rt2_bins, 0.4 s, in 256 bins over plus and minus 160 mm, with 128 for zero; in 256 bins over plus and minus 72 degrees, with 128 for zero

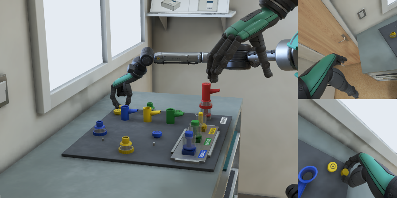R 655 -544 33, -1 0 -100, 88 -47 -1, 20, tips 15 28 125, 24 64 126, 7 63 126, -10 41 66, -22 39 60. L 422 265 336, -1 0 -100, -100 -3 1, 96, tips 15 12 123, 21 -106 124, 4 -106 125, -13 -107 122, -28 -104 102. Base. Camera 678 1174 553, -7 -96 -28, -100 8 -2

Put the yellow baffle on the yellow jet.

0 100 158 169 128 128 139 246 129 133 126 128 125 127 127 125 127 128 128 124 129 129 125 128 128 128 128 128 128 0 128 128 128 128 128 128 128 128 128 128 128 128 128 128 128 128 128 128
